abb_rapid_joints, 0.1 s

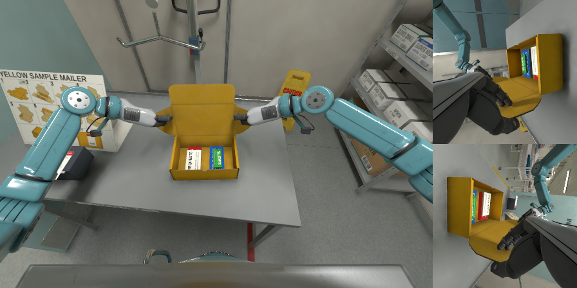R joints 57 43 -60 95 93 -43 -98, 549 -104 1046, 71 28 -65, -38 93 -1, 31, tips 14 20 125, 21 59 126, 4 72 126. L joints 35 36 -20 94 85 -69 -109, 543 190 1045, 71 -27 -65, 36 93 0, 31, tips 15 -19 124, 21 -59 126, 4 -71 126. Torso joints 402. Base. Head 0 52. Camera 114 0 1451, 61 0 -79, 0 -100 0
T_ROB_R: MoveAbsJ [57.1,42.8,-60.0,95.2,93.4,-42.6,-97.8], vmax, fine, tool0;
T_ROB_R: g_MoveTo 30.5;
T_ROB_R: Set_thumb [14.2,19.8,124.6];
T_ROB_R: Set_index [21.5,58.9,125.8];
T_ROB_R: Set_middle [4.0,71.8,125.7];
T_ROB_L: MoveAbsJ [34.5,35.7,-19.6,94.3,85.1,-68.9,-108.7], vmax, fine, tool0;
T_ROB_L: g_MoveTo 30.5;
T_ROB_L: Set_thumb [14.7,-19.5,124.4];
T_ROB_L: Set_index [20.9,-59.3,125.7];
T_ROB_L: Set_middle [4.0,-70.7,125.7];
Set_torso [401.8];
Set_base [0.0,0.0,0.0];
Set_head [-0.1,52.1];

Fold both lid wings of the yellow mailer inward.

T_ROB_R: MoveAbsJ [56.8,44.4,-61.8,100.2,83.6,-38.2,-85.0], vmax, fine, tool0;
T_ROB_R: g_MoveTo 25.7;
T_ROB_R: Set_thumb [15.2,21.1,124.5];
T_ROB_R: Set_index [21.5,52.4,125.8];
T_ROB_R: Set_middle [4.4,70.8,125.6];
T_ROB_L: MoveAbsJ [31.4,36.5,-19.2,99.9,79.8,-64.6,-101.3], vmax, fine, tool0;
T_ROB_L: g_MoveTo 26.0;
T_ROB_L: Set_thumb [15.3,-20.7,124.3];
T_ROB_L: Set_index [20.9,-53.4,125.8];
T_ROB_L: Set_middle [3.9,-69.3,125.4];
Set_base [0.1,0.1,0.0];
